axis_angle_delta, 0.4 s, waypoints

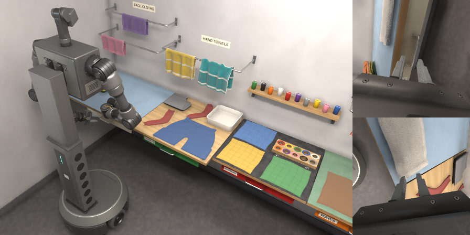R 366 -111 861, 59 2 -81, 81 -3 59, 26. L 288 153 756, 83 -19 -52, -53 2 -85, 30. Base. Camera -884 -1323 2112, 68 42 -60, 54 -84 3

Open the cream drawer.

right position: 0.1 0.0 0.0; rotation: 0.93 0.37 -0.05 0.1
left position: 1.8 0.2 -3.6; rotation: -0.23 -0.92 -0.30 4.2
base: 0.0 0.0 0.0
